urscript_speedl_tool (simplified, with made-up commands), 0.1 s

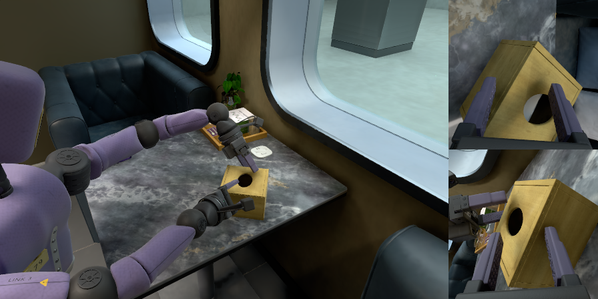R 25 513 594, 59 20 78, 40 77 -50, 44. L 64 512 702, 51 79 -35, 25 -52 -81, 55. Camera 605, -1 54 84, 100 2 0

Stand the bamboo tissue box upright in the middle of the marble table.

right: speedl(in_tool([-0.005, -0.010, 0.021, 0.00, 0.00, 0.00]), a=5)
right: rq_move(90)
left: speedl(in_tool([-0.011, 0.010, -0.001, 0.00, 0.00, 0.00]), a=5)
left: rq_move(48)
